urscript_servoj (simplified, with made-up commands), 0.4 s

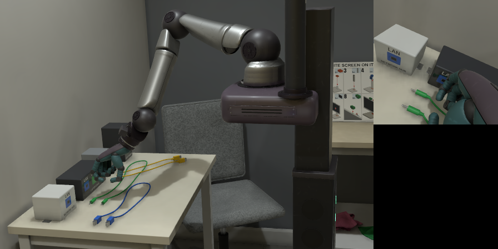R joints 25 79 37 105 12 -31 -36, 535 140 52, -2 29 -96, 100 7 0, 11, tips 17 28 106, 18 65 108, 6 43 74, -10 40 66, -21 39 60. Torso joints 844. Base. Camera -227 1430 615, 34 -91 -25, -94 -33 -5
servoj([0.4313, 1.3712, 0.6472, 1.8339, 0.2014, -0.5343, -0.6214])
rq_move(226)
set_thumb([0.017, 0.028, 0.106])
set_index([0.018, 0.065, 0.108])
set_middle([0.006, 0.043, 0.074])
set_ring([-0.010, 0.040, 0.066])
set_little([-0.021, 0.039, 0.060])
set_torso([0.844])
set_base([0.000, 0.000, 0.0000])

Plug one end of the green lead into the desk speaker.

servoj([0.4238, 1.4793, 0.6664, 1.8137, 0.0800, -0.6655, -0.6111])
set_thumb([0.017, 0.028, 0.107])
set_index([0.017, 0.065, 0.108])
